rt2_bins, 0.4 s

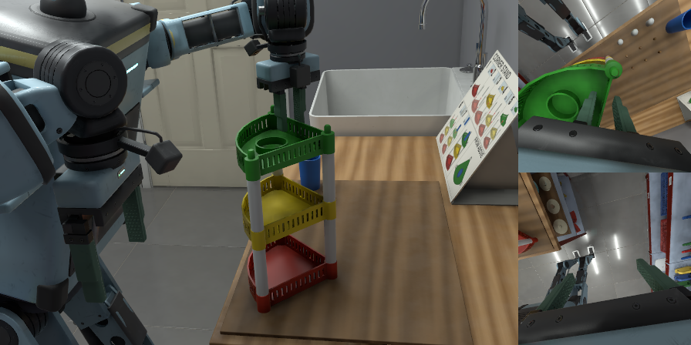R 268 -373 327, 0 0 -100, 0 -100 0, 110. L 394 151 300, -1 0 -100, 71 71 -1, 30. Base. Camera 551 -901 676, -19 89 -41, 98 18 -7

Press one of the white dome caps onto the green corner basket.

0 128 128 128 128 128 128 0 105 168 167 129 129 128 164 128 128 128
